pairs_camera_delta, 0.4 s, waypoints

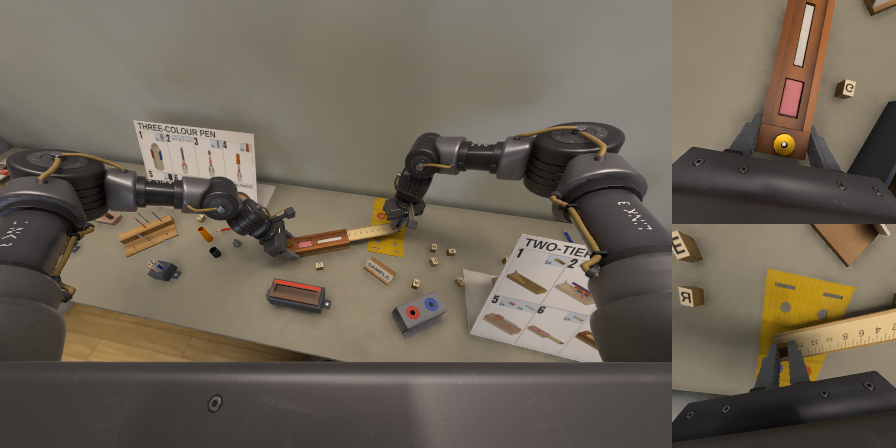R 203 4 751, 0 55 84, -98 17 -11, 13. L -138 78 731, 43 46 78, 21 79 -58, 56. Base. Head 0 54. Camera 659, 0 -59 -81

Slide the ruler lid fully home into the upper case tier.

R: position x=-120 y=+20 z=-13 rotation rx=-0.5 ry=-0.4 rz=-0.2 grip=-6 | L: position x=+1 y=+0 z=+0 rotation rx=+0.0 ry=+0.0 rz=+0.0 grip=-10 | base forward=+0 left=+0 turn_left=+0.0 | head pan=+0.0 tilt=-0.1
